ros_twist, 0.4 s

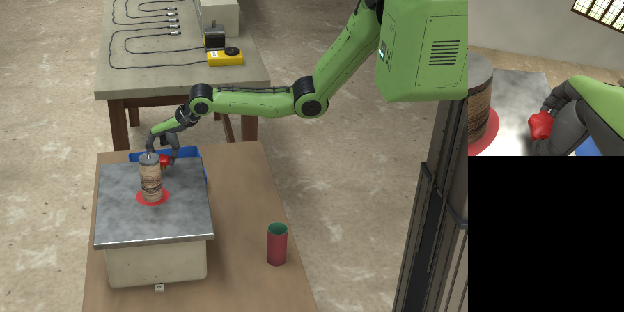R 629 -277 240, 9 15 -98, 85 -53 0, 40, tips 15 20 124, 24 76 125, 6 75 125, -10 43 56. Base. Camera 556 1153 1170, -7 -84 -55, -100 9 0

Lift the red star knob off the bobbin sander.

twist: {linear: {x: -0.001, y: 0.001, z: -0.010}, angular: {x: -0.05, y: 0.01, z: 0.06}}
gripper: {position: 0.026}
thumb: {thumb_x: 0.000, thumb_y: 0.000, thumb_z: 0.000}
index: {index_x: 0.000, index_y: 0.000, index_z: 0.000}
middle: {middle_x: 0.000, middle_y: 0.000, middle_z: 0.000}
ring: {ring_x: 0.000, ring_y: 0.000, ring_z: 0.000}
cmd_vel: {linear: {x: 0.000, y: 0.000}, angular: {z: 0.000}}
